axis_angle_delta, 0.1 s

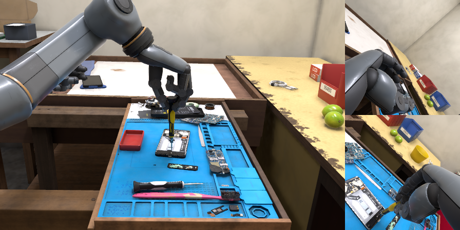R 719 -149 130, 8 -2 -100, 97 -23 8, 4, tips 17 35 123, 24 56 124, 6 53 124, -14 43 56. L 549 22 160, 89 -45 -2, -46 -89 -5, 43, tips 17 -17 124, 26 -76 125, 6 -76 125, -13 -40 67. Camera 451 -746 353, 39 85 -36, 91 -40 3

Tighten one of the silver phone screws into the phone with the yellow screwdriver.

right position: 0.1 0.0 0.0; rotation: 0.02 0.01 1.00 28.0; gripper: 0.0; thumb: 0.1 1.1 -0.3; index: 0.0 -0.7 -0.3; middle: 0.0 -0.5 -0.3; ring: 0.0 0.0 0.0
left position: 0.0 0.0 0.0; rotation: -0.40 0.10 0.91 0.1; thumb: 0.0 0.0 0.0; index: 0.0 0.0 0.0; middle: 0.0 0.0 0.0; ring: 0.0 0.0 0.0
